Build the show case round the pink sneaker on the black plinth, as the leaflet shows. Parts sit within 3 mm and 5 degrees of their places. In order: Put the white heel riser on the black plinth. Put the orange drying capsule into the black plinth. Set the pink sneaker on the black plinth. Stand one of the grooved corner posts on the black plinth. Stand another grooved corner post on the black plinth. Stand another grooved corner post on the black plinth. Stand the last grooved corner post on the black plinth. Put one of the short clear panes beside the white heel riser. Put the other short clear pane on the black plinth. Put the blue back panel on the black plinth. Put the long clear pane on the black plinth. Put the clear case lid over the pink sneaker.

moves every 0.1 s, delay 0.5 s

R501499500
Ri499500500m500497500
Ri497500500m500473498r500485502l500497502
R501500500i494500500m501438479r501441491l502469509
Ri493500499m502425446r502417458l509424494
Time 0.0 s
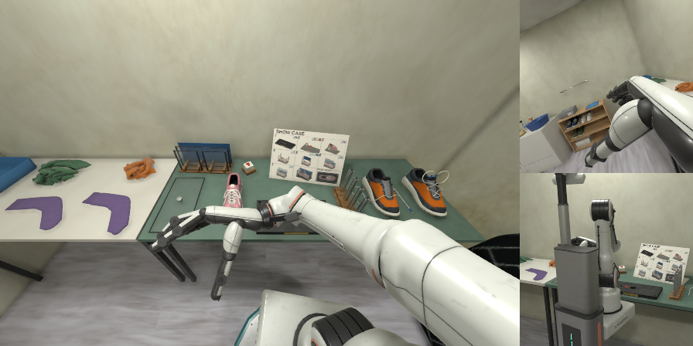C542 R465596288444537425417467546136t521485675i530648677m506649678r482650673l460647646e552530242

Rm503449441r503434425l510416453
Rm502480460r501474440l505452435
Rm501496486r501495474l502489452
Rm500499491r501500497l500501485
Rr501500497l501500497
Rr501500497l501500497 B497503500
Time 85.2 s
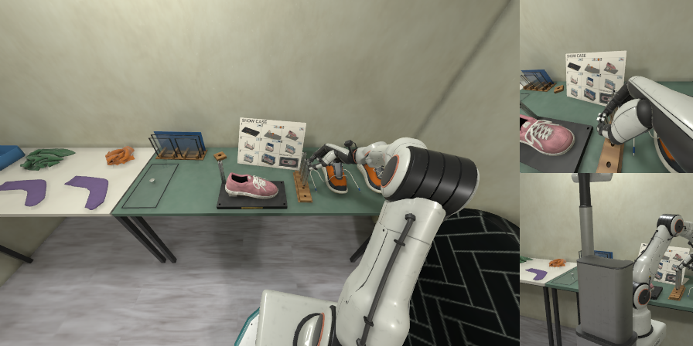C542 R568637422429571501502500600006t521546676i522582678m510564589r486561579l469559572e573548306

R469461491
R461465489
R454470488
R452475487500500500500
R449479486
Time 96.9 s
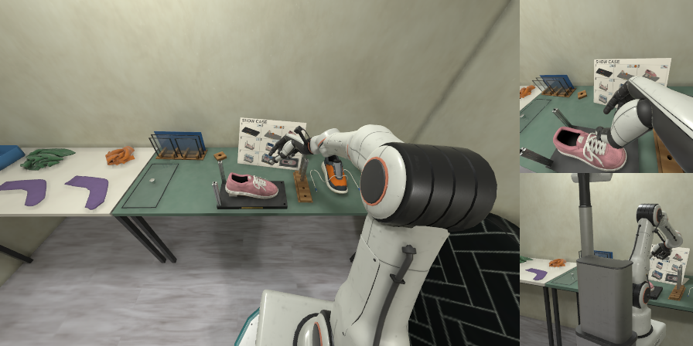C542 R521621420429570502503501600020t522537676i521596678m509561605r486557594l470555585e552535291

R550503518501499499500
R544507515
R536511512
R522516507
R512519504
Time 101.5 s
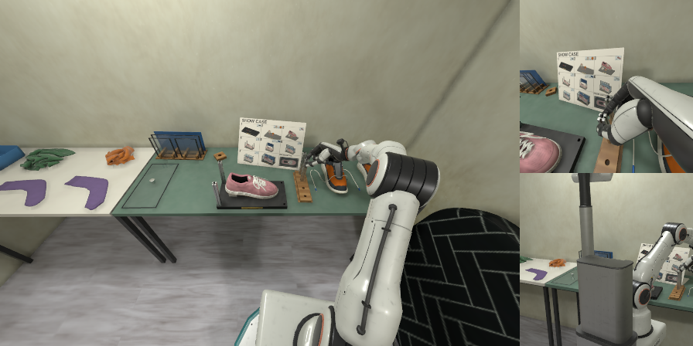C542 R568644437429571502503500600005t521545676i523582678m509562602r486557591l470556582e576559317

R500496499m500500496r500501496l500501497
R500491499m500501496r500501497l500501497
R500487499
R500485499m500502498r499502498l500501498
R500485499
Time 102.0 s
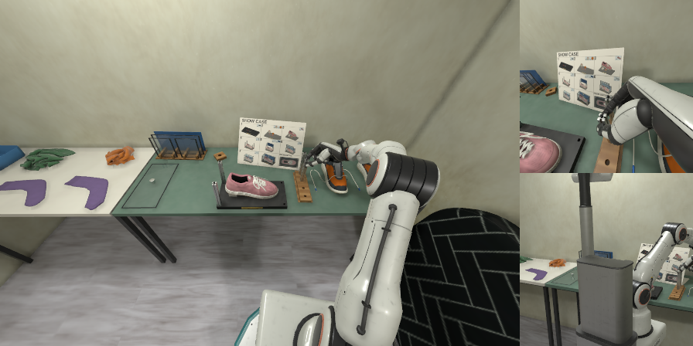C542 R568644437429571502503500600005t521545676i523582677m509562595r486557585l470557577e576559317

R500488499
R500492499r500502499
hold
hold
hold
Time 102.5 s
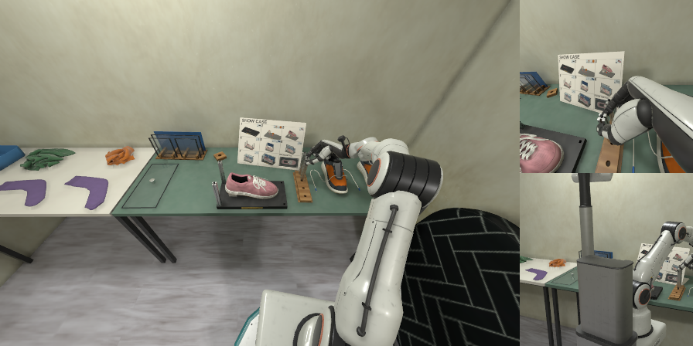C542 R568640437429571502503500600006t521546676i523582677m509563590r486559581l469559573e575558316

R498494499
R493490498
R482489496
R470491495
R460493494500499499500
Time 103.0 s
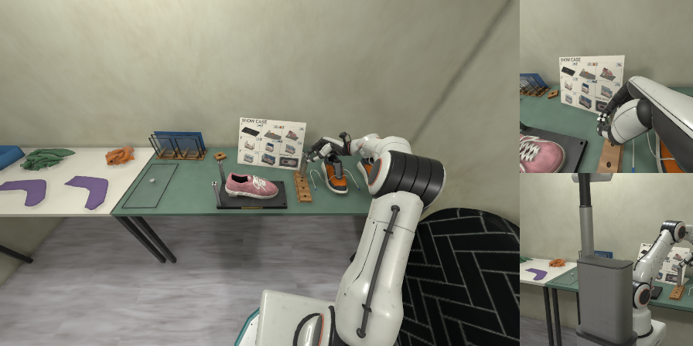C542 R568637437429571502503500600006t521546676i523582677m510564589r486561579l469560572e575557315

R455495493
R456498493499499500500
R461501493
R472506495
R482510496
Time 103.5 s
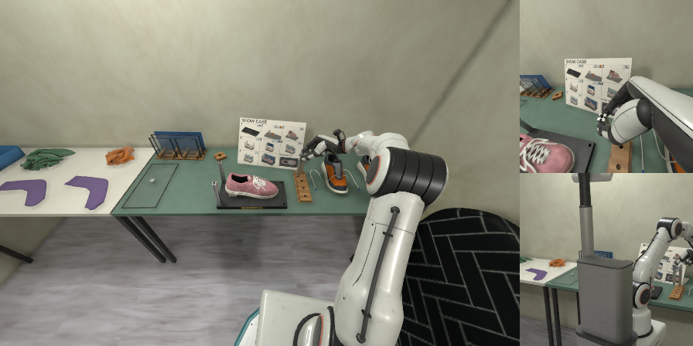C542 R558633436429571502503500600006t521546676i523582677m510564589r486561579l469560572e571553313

R492510497
R498508498
R500504499500500500500
hold
hold
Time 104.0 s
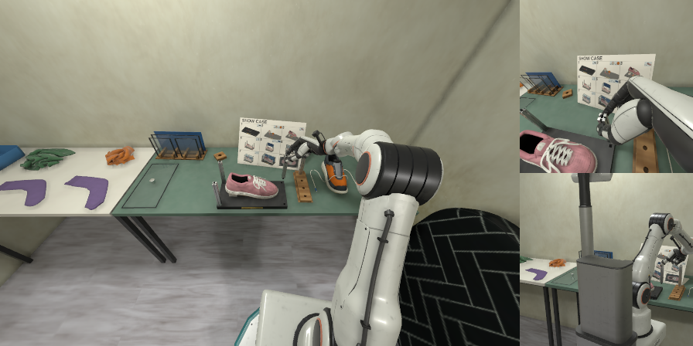C542 R539634433430571500501501600006t521546676i523582677m510564589r486561579l469560572e562547309

hold
hold
hold
R501498499
hold
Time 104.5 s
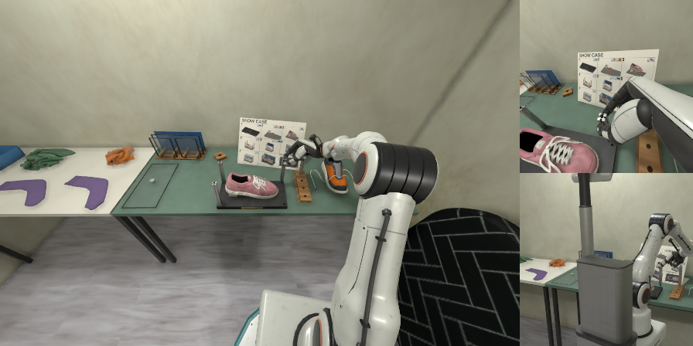C542 R537637433429571500501501600006t521546676i523582677m510564589r486561579l469560572e562548310

hold
hold
R500501499498500500500
R500502500496499500500
R500501500497499500500
hold
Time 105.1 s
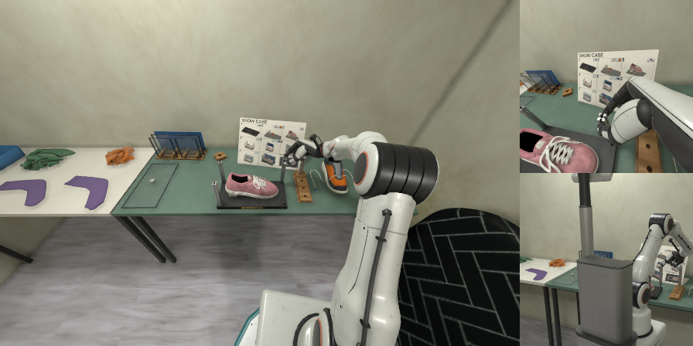C542 R537637433430571500501501600006t521546676i523582677m510564589r486561579l469560572e562548310

hold
hold
R500501499
R500504498
R500505498
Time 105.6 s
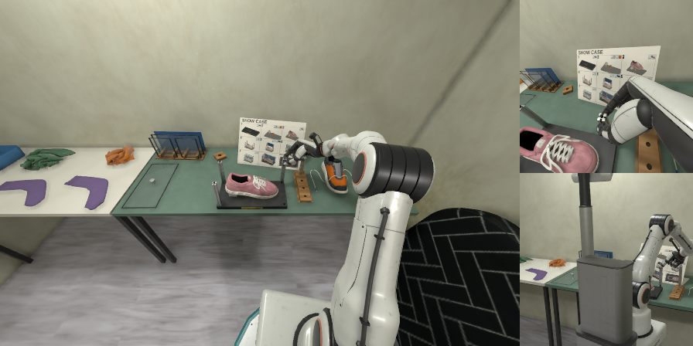C542 R537638433430571497501505600006t521546676i523582677m510564589r486561579l469560572e562549311

R500503499
R501503499
R501503499
hold
R500499499
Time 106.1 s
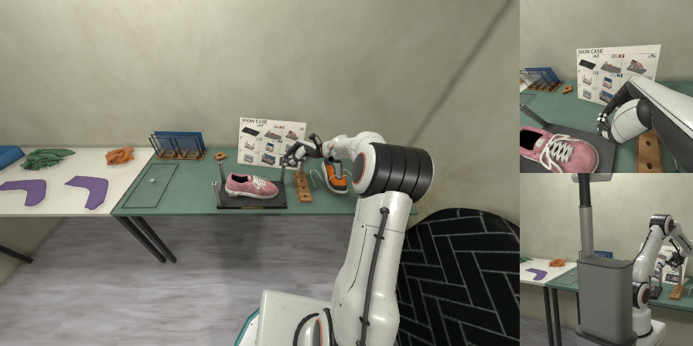C542 R537640433430571497501505600006t521546676i523582677m510564589r486561579l469560572e562549312

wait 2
R500502499t502512497i501490497
R501505499
R501505499
R501503499
R500502499
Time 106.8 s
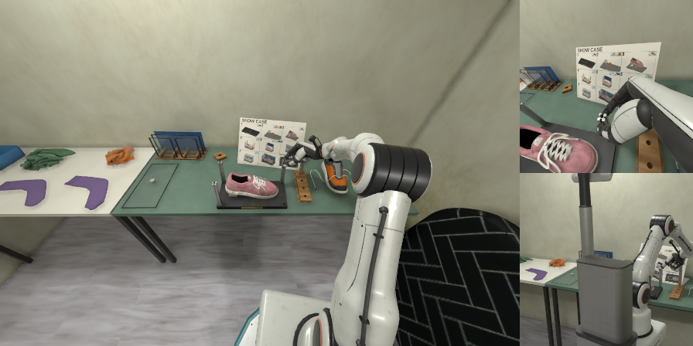C542 R537641433430571497501505600006t521546676i523582677m510564589r486561579l469560572e562550312

hold
hold
Rt501506499i501494499
Rt499500500i500500501
Rt500499500i500501500
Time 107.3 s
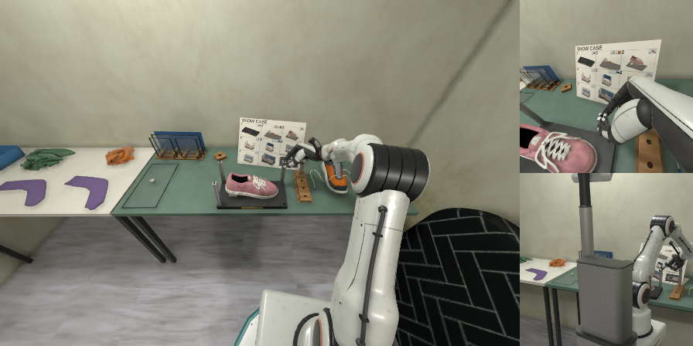C542 R537643433429571497501505600006t522546676i522582678m510564589r486561579l469560572e562551313

Rt500499500i500501499
Rt500498500i500502499
Rt500498500i499503500
Rt500491500i499511500m500497504r500498505l501498505
Rt500493500m500499505l500498504
Rt500497500m499499510r500497509l501497508
Rm499500507r500499506l500499505
Rr500500505l500500504
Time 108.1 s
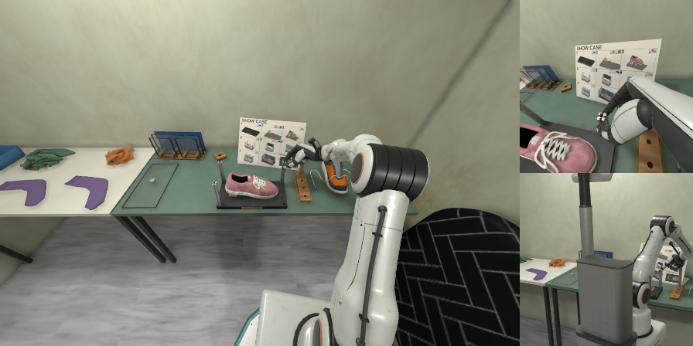C542 R537644433430571497501505600010t522543677i523585678m510564589r486561579l469560572e562551313

Rm500500503r500500503l501500502
Rm500500503r500500503l501500502
Rm500500503l501500502
Rm500500503r500499502l500500502
R500496499m500500503
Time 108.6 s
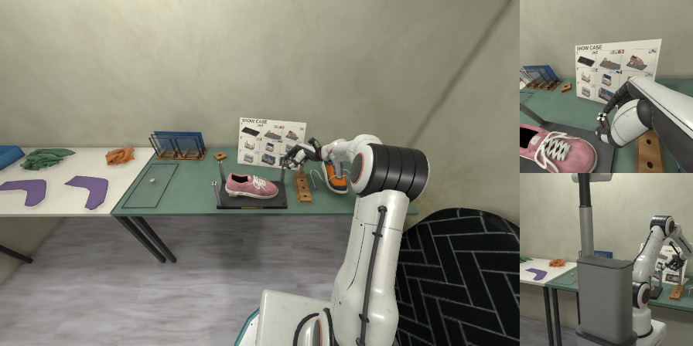C542 R537644433430571497501505600020t522537677i522596678m509562599r486558589l469556580e562551313

R500490499m500500503l501499501
R500483499
R500477499
R504472501
R510469505
R521472512501500500500
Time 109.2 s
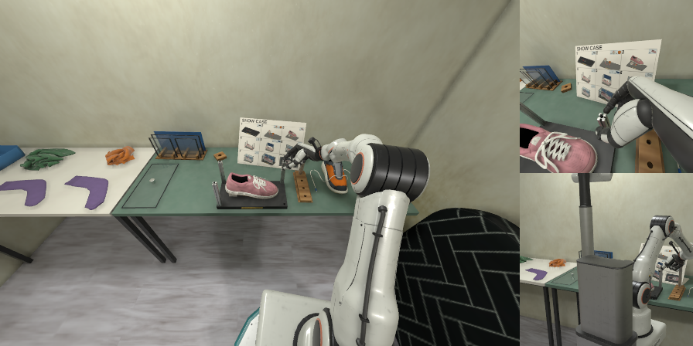C542 R537643433430571497501505600020t522537677i522596678m509561604r486557593l469556584e562551313

R532478519502500501500
R541486524502500501500
R545492527502500501500
R543496525503501500500
R539499523503501500500
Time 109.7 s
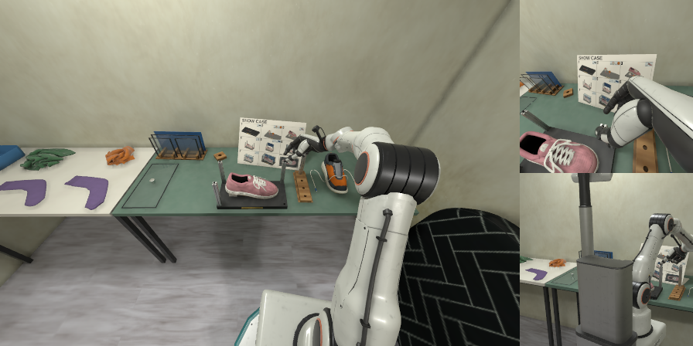C542 R540629435430571497501505600020t522537677i522596678m509561606r486557594l470555584e562548310

R528504517
R517513510
R508516504
R502513501
R500507499
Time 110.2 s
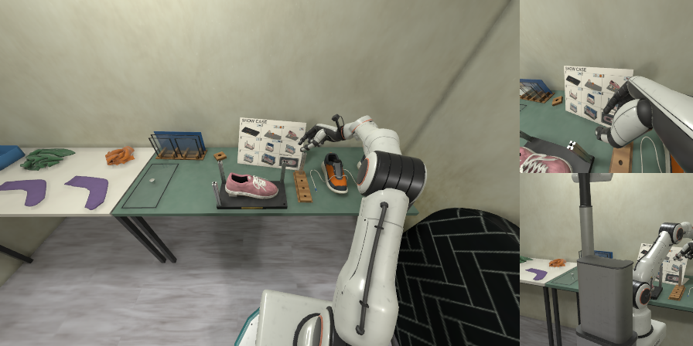C542 R562624448430571500501502600020t522537677i522596678m509561606r486557594l470555584e572560319

hold
hold
hold
hold
hold
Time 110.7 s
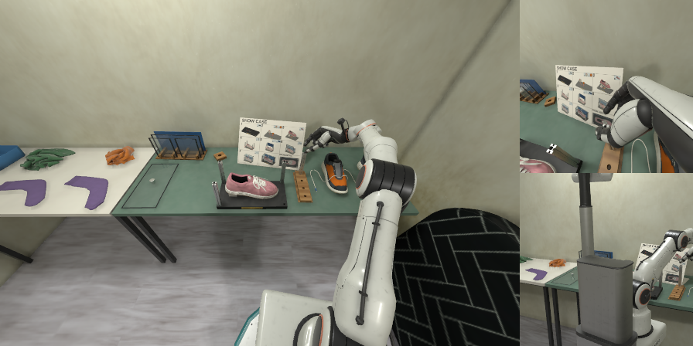C542 R569631452429571500501501600020t522537677i522596678m509561606r486557594l470555584e577570325

hold
R499499499
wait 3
R500504499
R499510498
R499517498
